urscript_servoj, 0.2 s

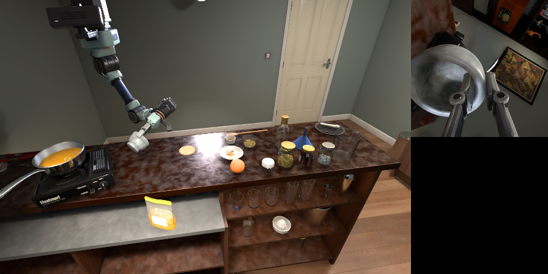R joints -50 27 92 -73 -105 -55, 455 213 1265, 66 -66 -36, 57 12 81, 15. Torso joints 577. Base. Camera 1388 464 1786, -85 7 -52, 12 99 -5
servoj([-0.8803, 0.4643, 1.6039, -1.2803, -1.8271, -0.9565])
rq_move(216)
set_torso([0.577])
set_base([0.000, 0.000, 0.0000])

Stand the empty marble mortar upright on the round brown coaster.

servoj([-0.9124, 0.5077, 1.5734, -1.1509, -1.8680, -1.0186])
rq_move(255)
